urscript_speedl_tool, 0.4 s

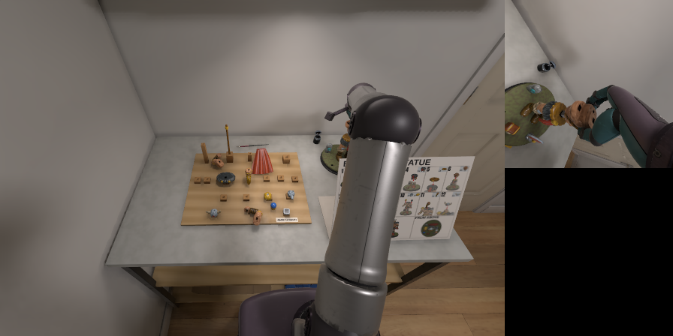R 412 540 719, 53 84 3, -7 0 100, 37, tips 16 20 124, 24 71 126, 6 72 125, -10 43 56, -22 42 51. Base. Camera 759, 0 75 66, 100 0 0

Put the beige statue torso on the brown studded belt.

speedl(in_tool([0.004, 0.001, 0.007, 0.00, 0.00, 0.00]), a=5)
rq_move(198)
set_thumb([0.000, 0.000, 0.000])
set_index([0.000, 0.000, 0.000])
set_middle([0.000, 0.000, 0.000])
set_ring([0.000, 0.000, 0.000])
set_little([0.000, 0.000, 0.000])
set_base([0.000, 0.000, 0.000])
